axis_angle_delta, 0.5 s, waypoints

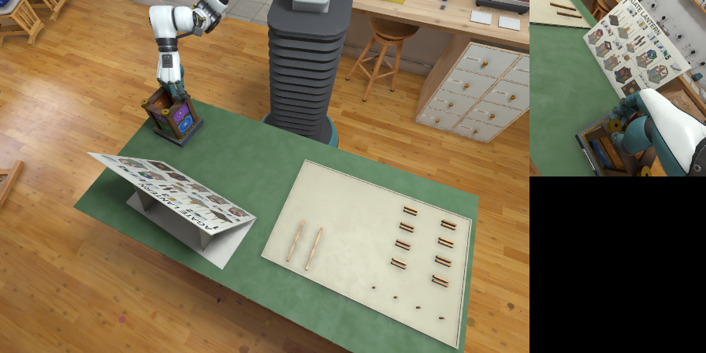R 497 -369 168, 0 1 -100, 98 21 1, 13, tips 8 33 123, 25 61 125, 5 60 124, -10 42 56, -22 42 51. Base. Camera 1091 93 823, -45 -14 -88, -23 97 -4

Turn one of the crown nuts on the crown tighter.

position: -0.1 0.1 0.0; rotation: 0.00 0.03 -1.00 10.9; gripper: 0.0; thumb: 1.9 3.3 -1.6; index: -0.5 -2.0 -0.9; middle: 0.1 -1.5 -0.8; ring: 0.0 0.2 -0.1; little: 0.1 -0.1 0.1
base: 0.0 0.0 0.0
